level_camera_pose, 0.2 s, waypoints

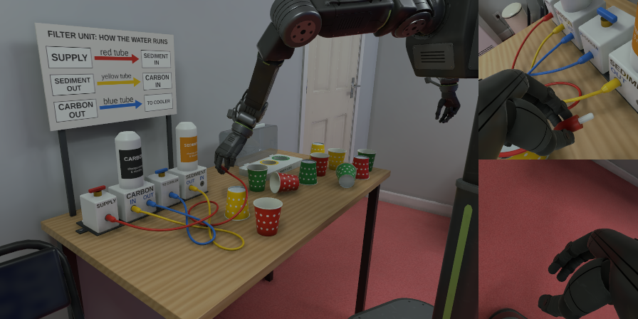R 840 213 1407, -39 91 -17, 83 42 37, 24, tips 13 21 105, 20 58 105, 5 58 105, -8 34 56, -18 32 50. L -44 303 978, -8 95 31, 64 -19 74, 9, tips 11 -27 105, 20 -48 106, 5 -49 105, -8 -36 47, -18 -35 43. Base. Camera 418, 0 27 96, 100 -1 0
R710553602461591483583542537024t500500500i500500500m500500500r500500500l500500500 L489576495492595531564481574009t500500500i500500500m500500500r500500500l500500500 B500500500

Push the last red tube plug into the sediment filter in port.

R710553602461591483583542537025t500499499m500501500 L485587498489595530559482579000t504476490i497513494m500510495r500501500l501501501 B500499499
